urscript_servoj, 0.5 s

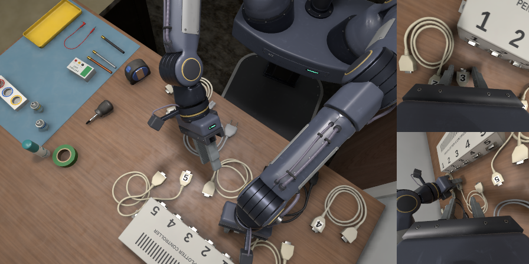R joints 7 36 12 94 20 23 3, 608 -100 139, 48 53 -70, -23 -69 -68, 36. L joints -18 79 -9 32 -18 62 30, 714 30 17, 24 3 -97, 13 -99 0, 43. Torso joints 448. Camera 762 -58 771, -31 -15 -94, -43 90 0
servoj([0.1285, 0.6296, 0.2147, 1.6330, 0.3537, 0.3947, 0.0561]) # right
rq_move(172) # right
servoj([-0.3209, 1.3751, -0.1509, 0.5672, -0.3180, 1.0887, 0.5225]) # left
rq_move(154) # left
set_torso([0.448])

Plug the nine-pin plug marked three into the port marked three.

servoj([-0.3212, 1.3756, -0.1508, 0.5647, -0.3178, 1.0919, 0.5220]) # left
rq_move(205) # left
